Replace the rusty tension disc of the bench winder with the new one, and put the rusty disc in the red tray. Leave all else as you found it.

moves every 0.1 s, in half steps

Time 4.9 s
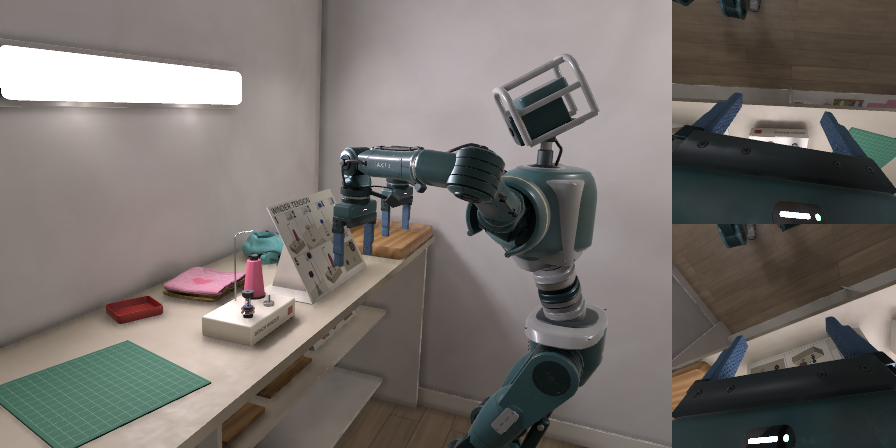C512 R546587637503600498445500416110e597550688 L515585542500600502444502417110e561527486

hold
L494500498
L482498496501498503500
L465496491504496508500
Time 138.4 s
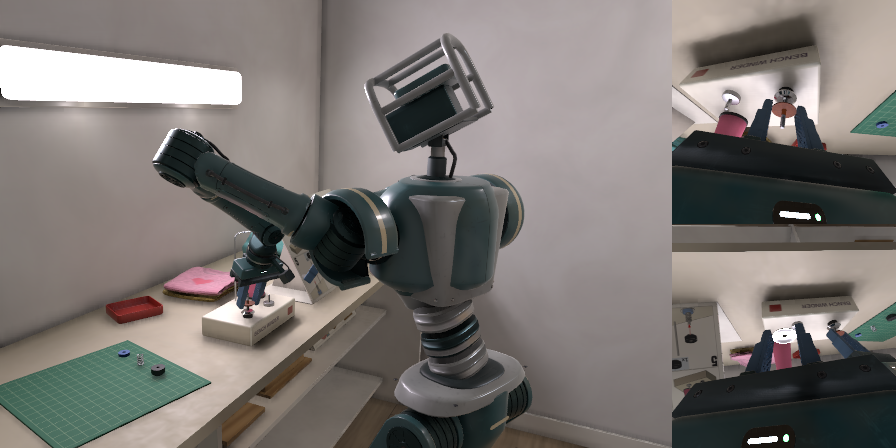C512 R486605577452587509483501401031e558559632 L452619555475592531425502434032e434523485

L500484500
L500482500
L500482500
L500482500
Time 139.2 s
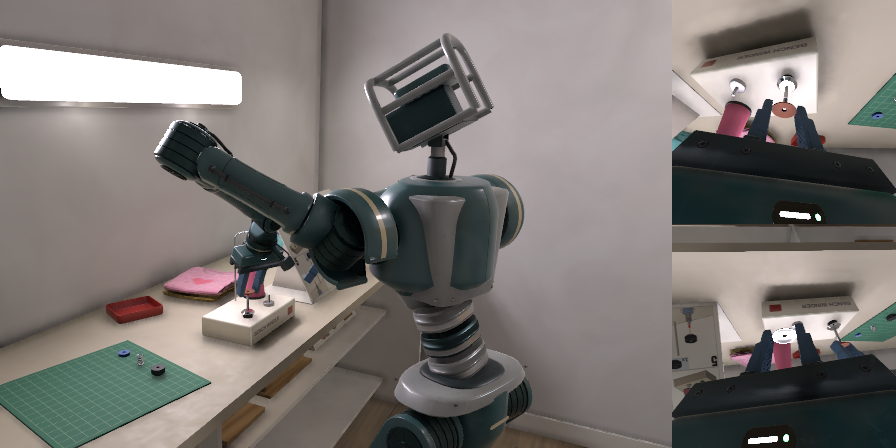C512 R486605577452587509483501401031e558559632 L452612556475592531425502434032e437519481

L500488500
L500490500
hold
hold
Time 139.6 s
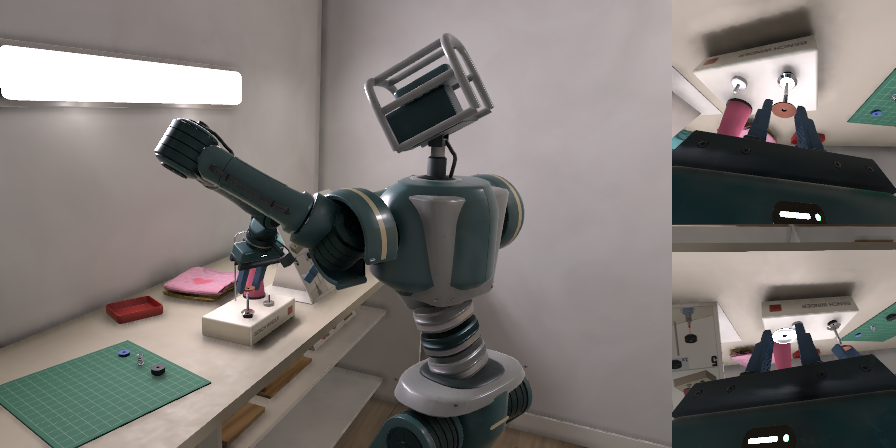C512 R486605577452587509483501401031e558559632 L452610556475592531425501434032e437518480

hold
L492498497
L483496494
L467494490
L454492485
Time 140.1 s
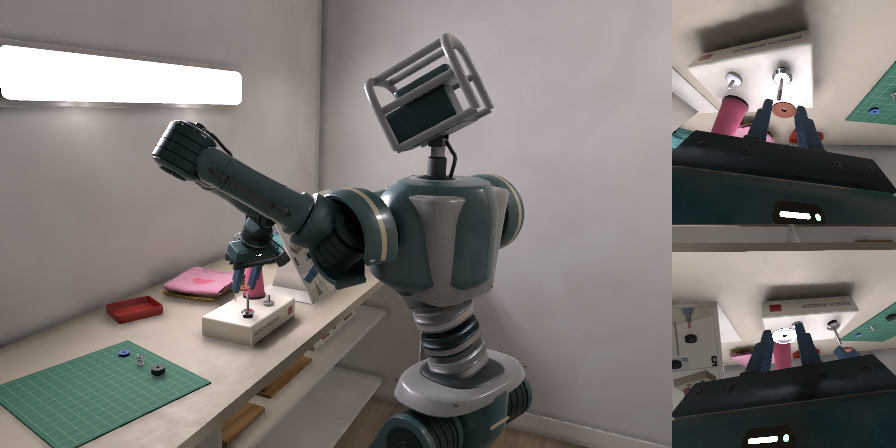C512 R486605577452587509483501401031e558559632 L448609554475592531425502434032e437519477

L442490483
L434492482
L429498489
L428504499501500503500
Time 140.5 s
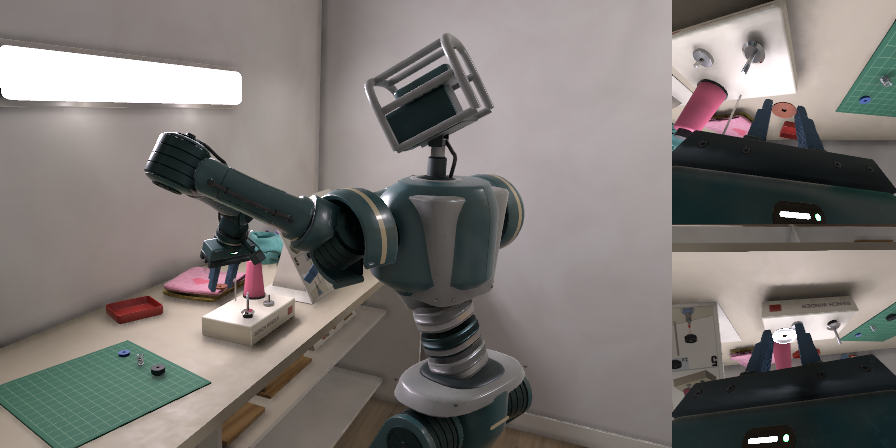C512 R486605577452587509484501401031e558559632 L435608551475592531425502434032e437524467

L431510515502500505500
L432516528504500506500
L434520535505500504500
L434520535505500504500
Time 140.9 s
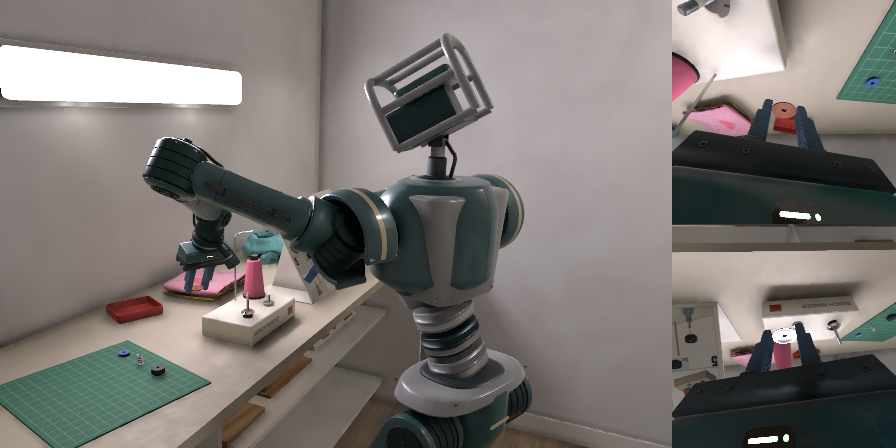C512 R486605577452587509483501401031e558559632 L420611556473590533425501434032e435526471

L434520534505500504500
L434518534505500504500
L433518533505500504500
L434518534504500506500
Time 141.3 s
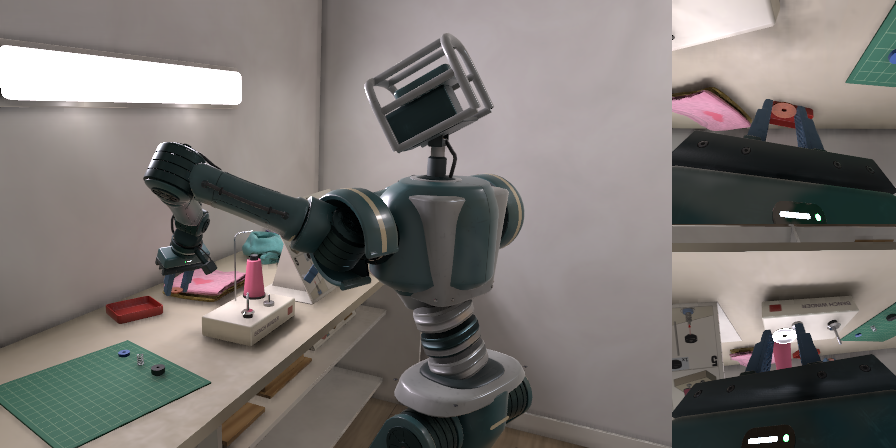C512 R486605577452587509483501401031e558559632 L407615563471589536425501434032e432529479

L441516532504500506500
L449514528505498504500
L465508519
L479504511502500501500
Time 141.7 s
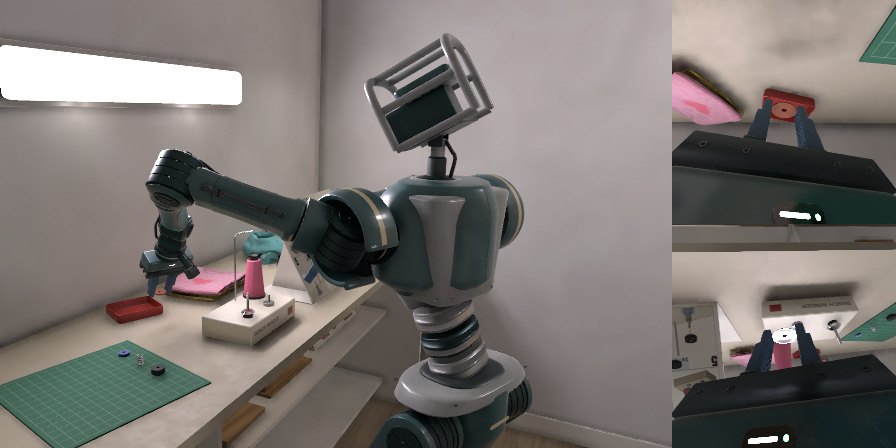C512 R486605577452587509483501401031e558559632 L394619569468587538425501434032e431532486

L490502505
hold
hold
hold
R500498500
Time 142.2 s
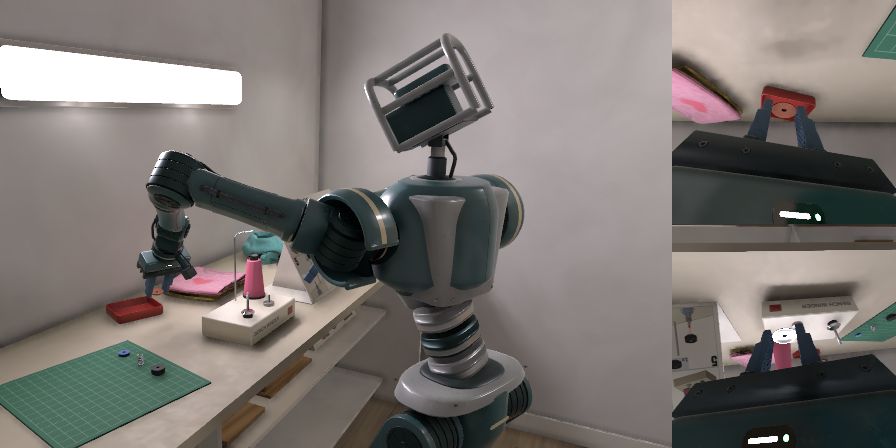C512 R486605577452587509483501401031e558559632 L393619570468587538425501434032e430533487

Re502498501 L500498500e498508493
Re502500501 Le499512491
Re502504501 Le503514492
Re500508500 Le505514493
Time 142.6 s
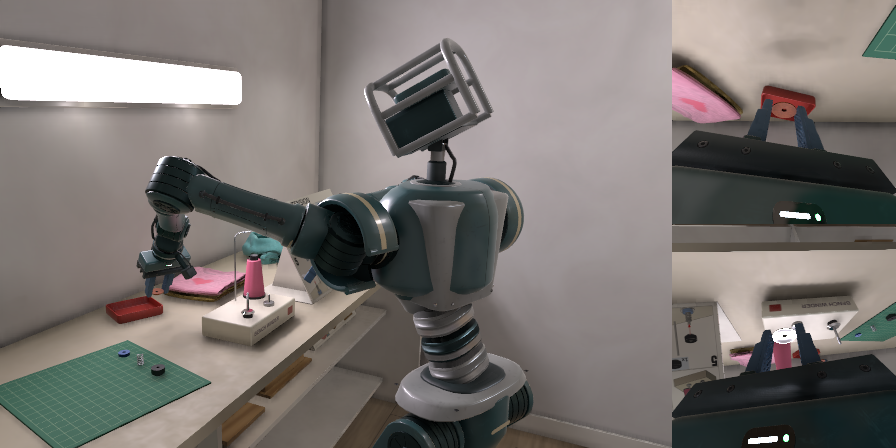C512 R486605577452587509484501401031e558559632 L393619570468587538425501434032e430535485

Re500510500 Le503516491
Re500512500 Le503518491
Re500514500 Le504522489
Re503514499 Le506524489
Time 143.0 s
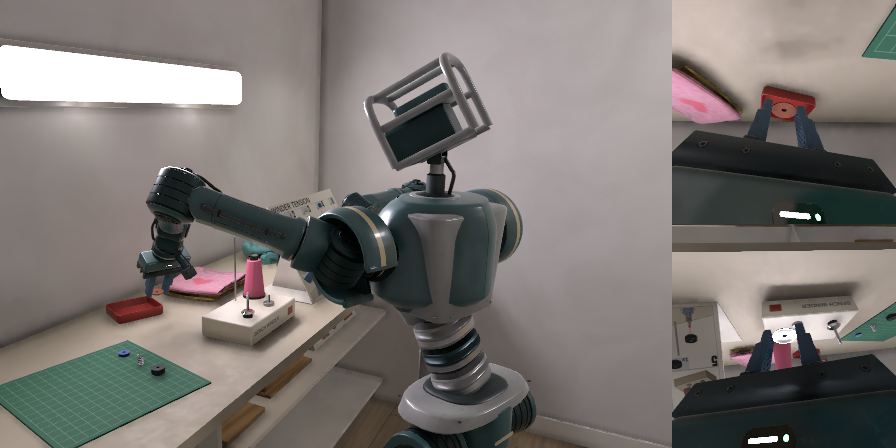C512 R486605577452587509483501401031e558562632 L393619570468587539425501434032e431539484

R500498500e503516499 Le506526489
Re501518498 Le506528489
Re501518498 Le505528491
Re501518498 Le505528491
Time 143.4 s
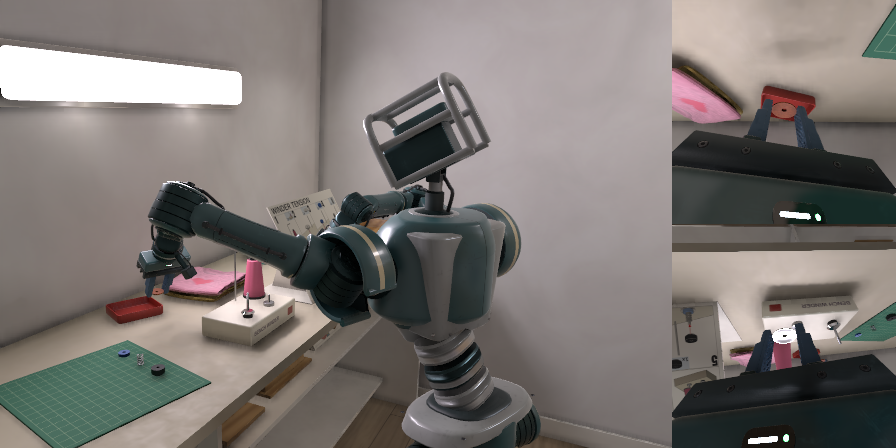C512 R487605577452587509483501401031e558565632 L393619570468587538425501434032e432545482

Re501518496 Le505528491
Re501518496 Le507528494
Re501518496 Le507528494
Re501518496 Le507528494
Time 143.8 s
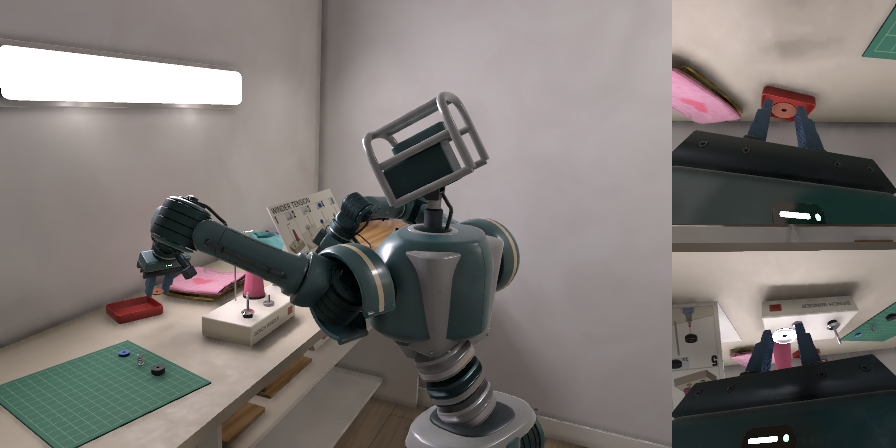C512 R487605577452587509483501401031e558569631 L393619570468587539425502434032e434551480

Re501518496 Le506528496
Re501520496 Le506528496
Re501520496 Le506528496
Re502518494 Le505528498
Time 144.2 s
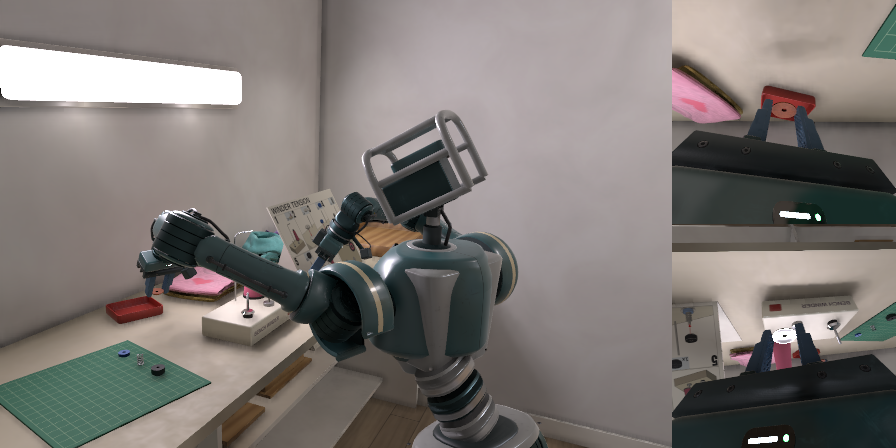C512 R486604577452587509483501401031e558573630 L393619570468587538425501434032e435557479

R500502500e502518494 Le505526498
Re501516496 L500500500e505520498
Re501510498 Le503514499
Re501508498 L500502500e503510499
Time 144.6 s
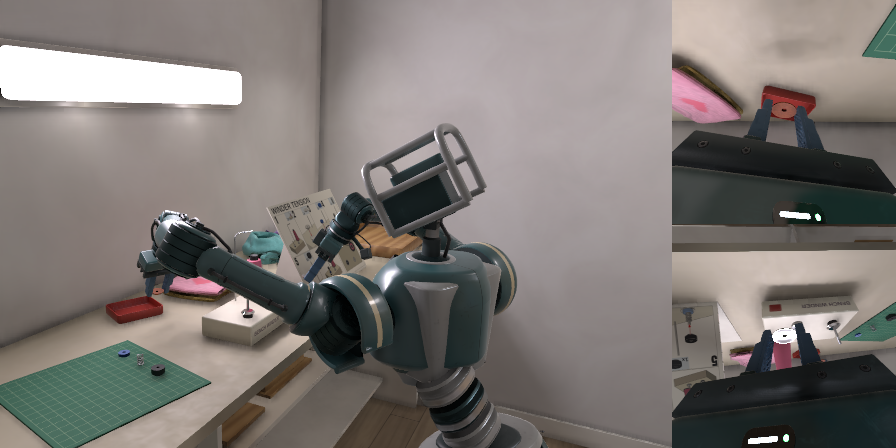C512 R487605577452587509484501401031e559577629 L393618570468587539425501434032e436562479

Le503508499
hold
hold
hold
hold
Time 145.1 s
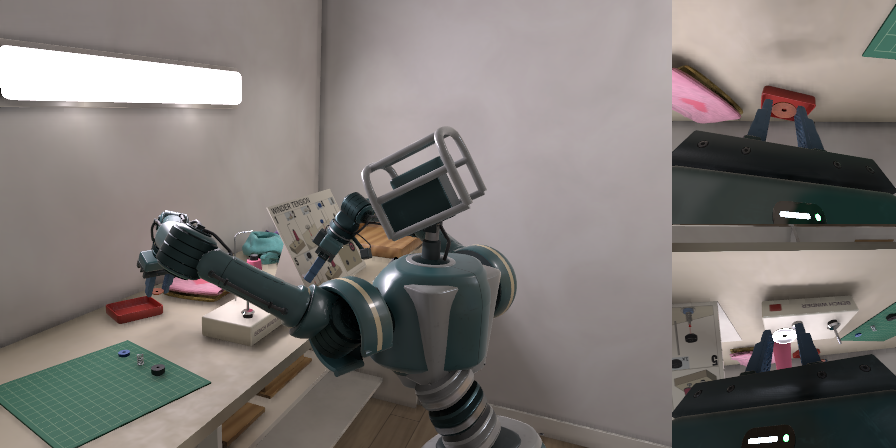C512 R487605577452587509483501401031e559577629 L393619570468587539425501434032e436563479

L492506505
L483508513
L473512522
L463516527
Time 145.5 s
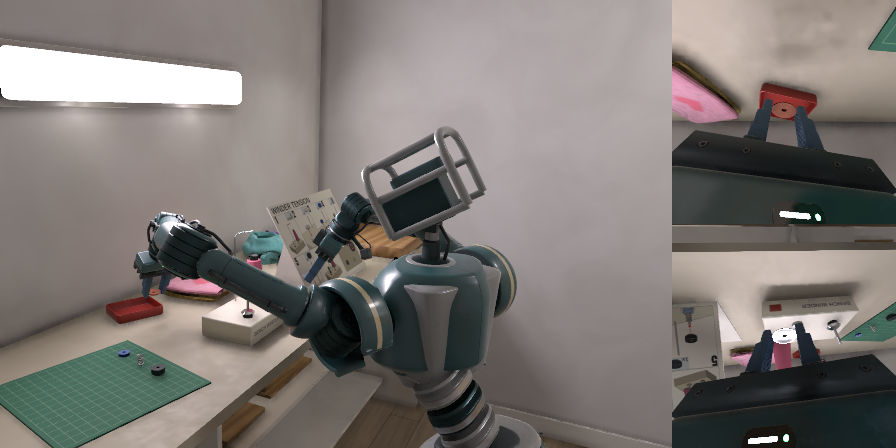C512 R487605577452587509483501401031e558577629 L389620573468587538425502434032e435564483

L457518529
L457520531
L457520531501500503500
L457520531
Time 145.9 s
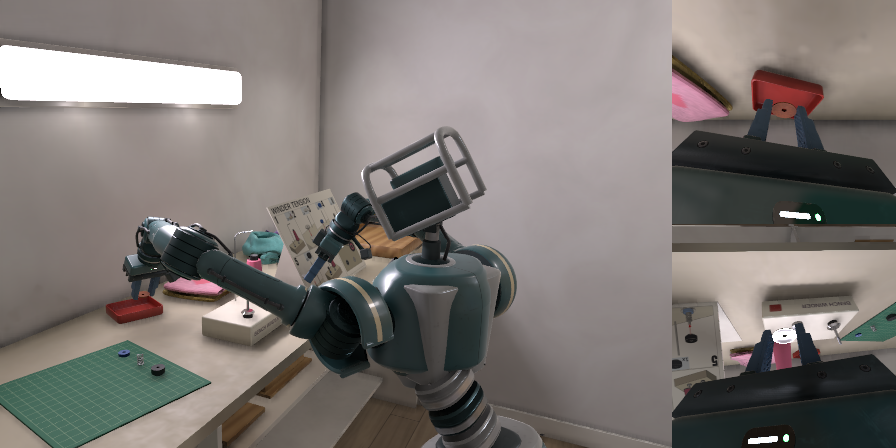C512 R487605577452587509483501401031e559577629 L380624579468587538425501434032e434568494

L464528529
L471534528
L478528520
L484520513
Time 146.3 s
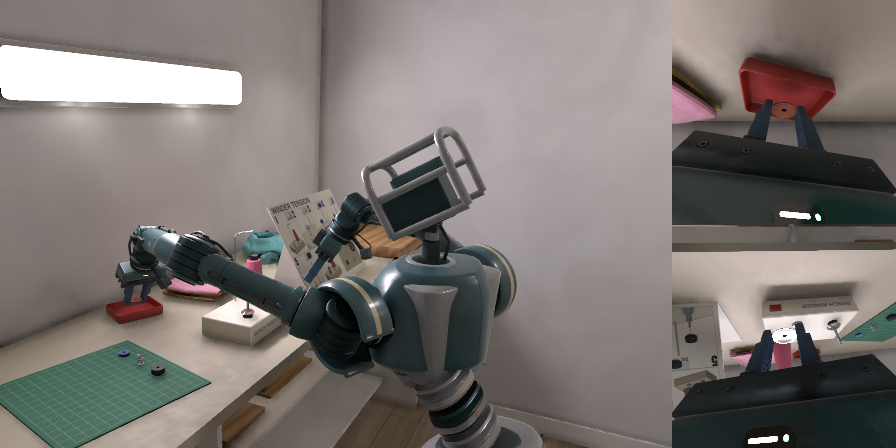C512 R486605577452587509483501401031e559577629 L374630584468586539425501434032e433574503

L493510508
hold
hold
L500502500
L499508497
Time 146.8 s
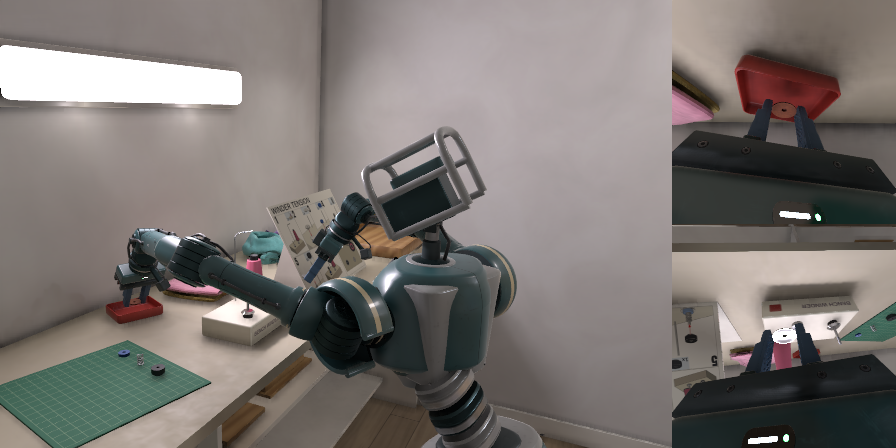C512 R487605577452587509483501401031e559577629 L372632586467586539425501434032e433575504

L499514497
L500516500
L500516500
L500516500
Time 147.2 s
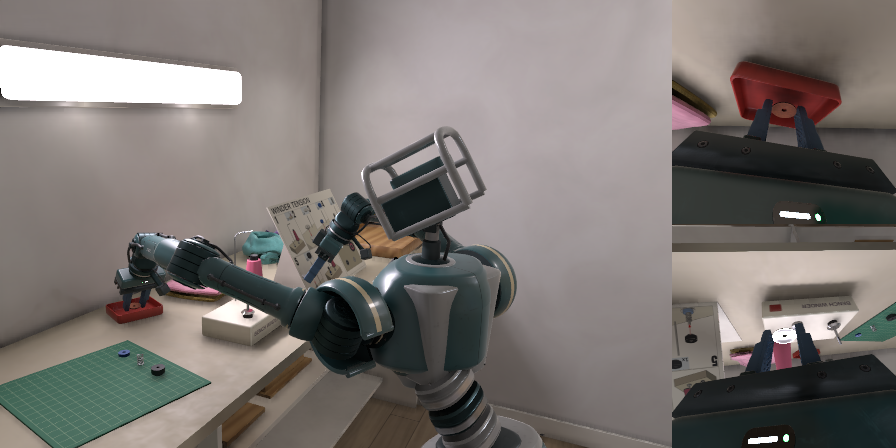C512 R487605577452587509483501401031e559577629 L372635586467586539425501434032e432576504

L500514500
L500510500
hold
hold
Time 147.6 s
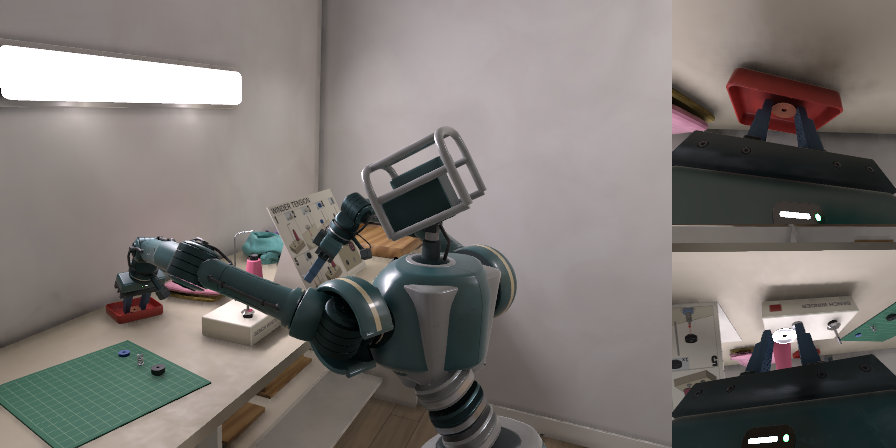C512 R487605577452587509483501401031e559577629 L372637586467586539425501434032e432577504

L500500500
hold
L500500500500500500514
L500500500500500500512
hold
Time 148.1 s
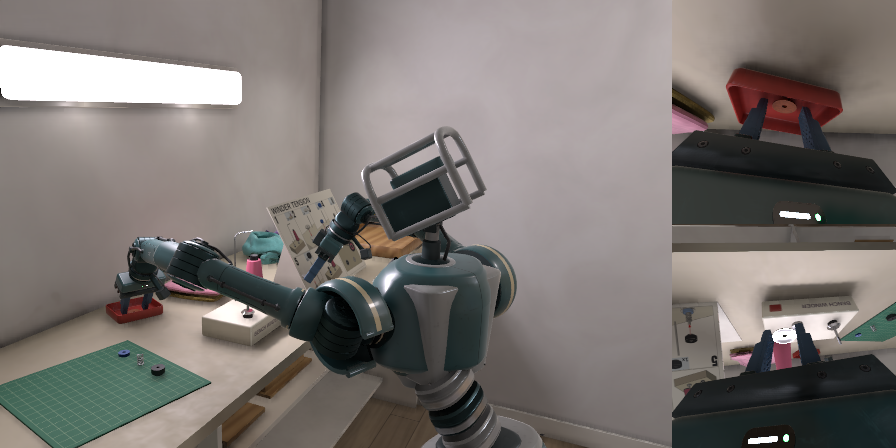C512 R487605577452587509483501401031e559577629 L372637586467586539425501434044e432577504

hold
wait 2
L501494498500500500496
L504484495
L505468491
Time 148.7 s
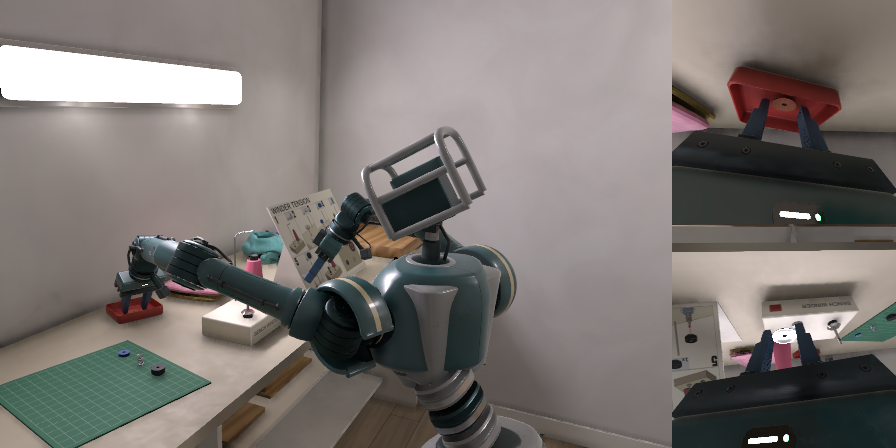C512 R486605577452587509483501401031e559577629 L373636585467586539425501434040e432576503

L507458486
L512458473498498495500
L516468455493494491500
L516484438488490487497
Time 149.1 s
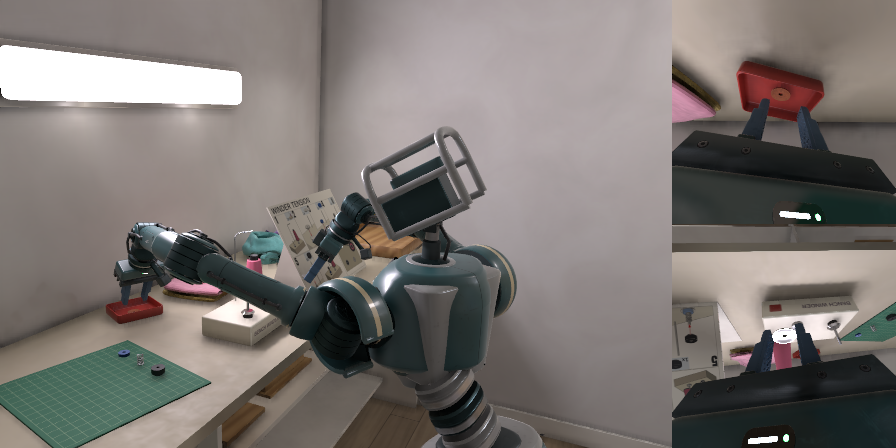C512 R486605577452587509483501401031e559577629 L375627579469588536426502432040e433571498

L518496428487486484500
L518500421485486482500
L519498418485486482500
L521498418485486482500
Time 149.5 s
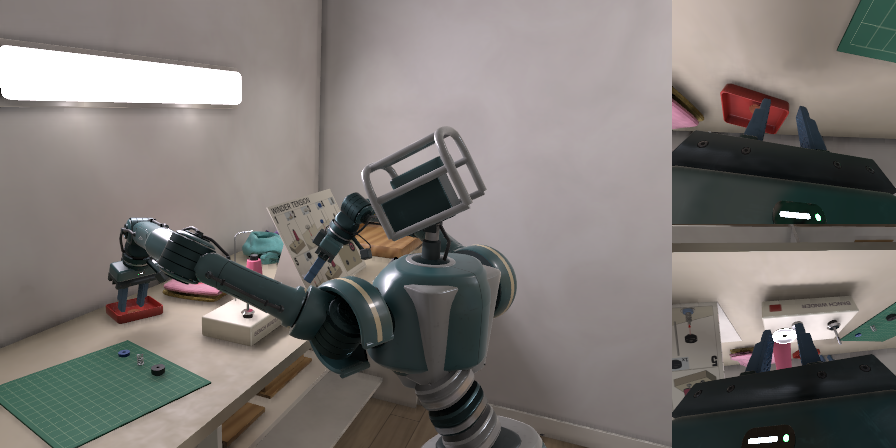C512 R486605577452587509483501401031e559577629 L379626562477594524434503425037e433568488

L521498420485486482500
L521500420485486482500
L521500420485488482500
L520498422485486482500
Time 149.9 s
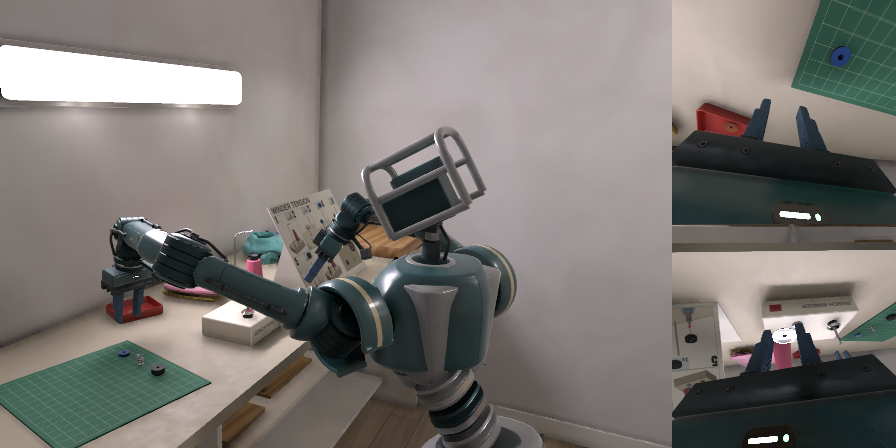C512 R486605577452587509483501401031e559577629 L384626545488599512442503419037e434568479

L520498422485486484500
L519510424487490484500
L517524432491492488500
L510534450495494492500
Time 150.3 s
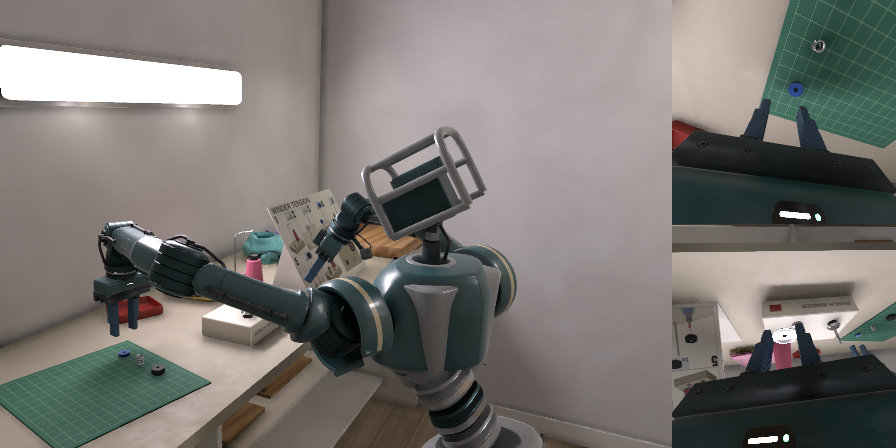C512 R486605577452587509483501401031e559577629 L389628529498600503450502414037e435569470

L507536470
L502528488499498497500
L501520496
L500516500
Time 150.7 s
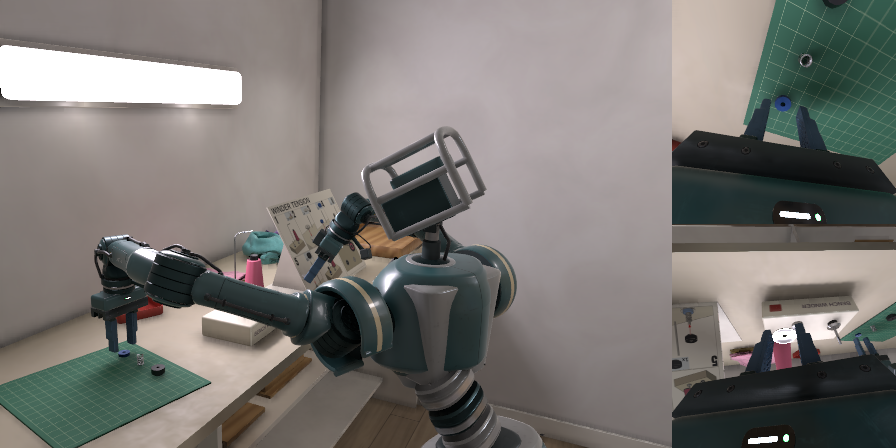C512 R487605577452587509483501401031e559577629 L390634525501600502451502413037e434572467

L500512500
L500510500
L500508500
L498508499
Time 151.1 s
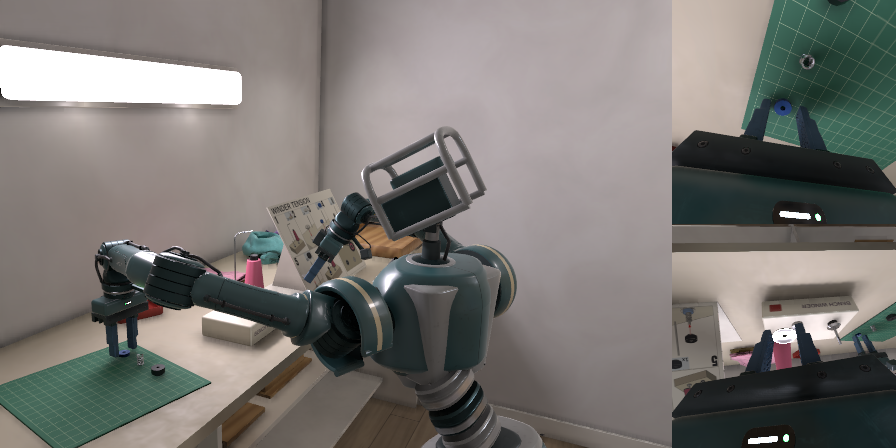C512 R487605577452587509483501401031e559577629 L390636525501600502451502413037e434572467

L498508499
hold
hold
hold
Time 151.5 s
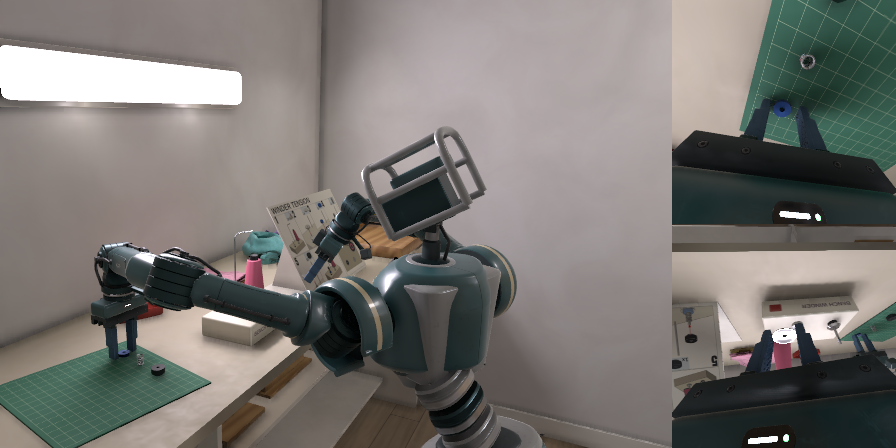C512 R487605577452587509483501401031e559577629 L389637525501600502451502413037e434573467

L503500503
L505498504500500500497
L503498503
L502500501500500500497
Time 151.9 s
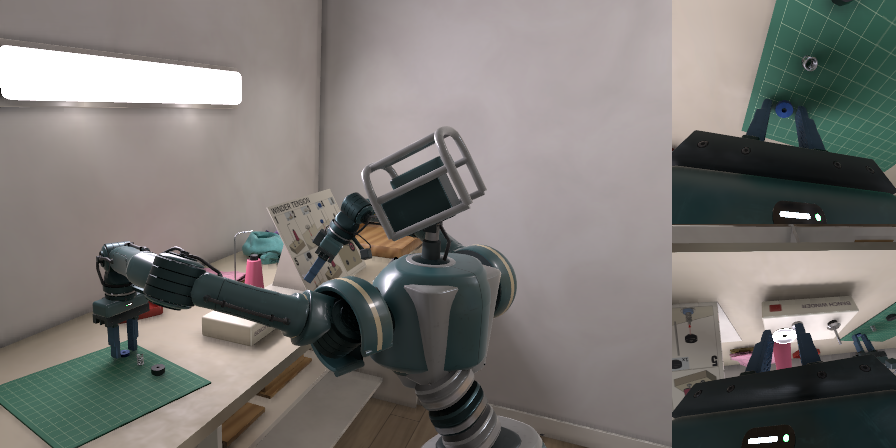C512 R487605577452587509483501401031e559577629 L390637525501600502451502413033e434573467

L500500500500500500497
L500500500
L500500500500500500497
hold
